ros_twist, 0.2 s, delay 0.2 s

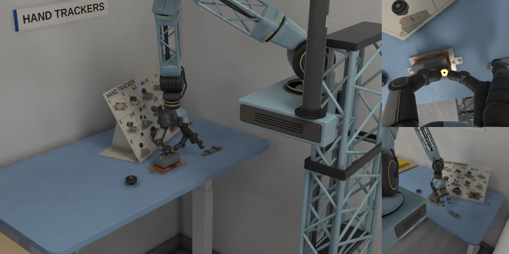R 549 116 907, 0 0 -100, -31 -95 0, 11, tips 0 -20 158, 30 110 168, 0 14 160, -30 111 168. Base. Camera -758 1565 1791, 60 -71 -38, -77 -64 0

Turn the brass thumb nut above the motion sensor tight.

twist: {linear: {x: 0.001, y: 0.004, z: -0.005}, angular: {x: -0.03, y: -0.01, z: -1.57}}
gripper: {position: 0.000}
thumb: {thumb_x: 0.000, thumb_y: 0.000, thumb_z: 0.000}
index: {index_x: 0.000, index_y: -0.024, index_z: 0.009}
middle: {middle_x: 0.000, middle_y: 0.000, middle_z: 0.000}
ring: {ring_x: 0.000, ring_y: -0.023, ring_z: 0.013}
cmd_vel: {linear: {x: 0.000, y: 0.000}, angular: {z: 0.00}}
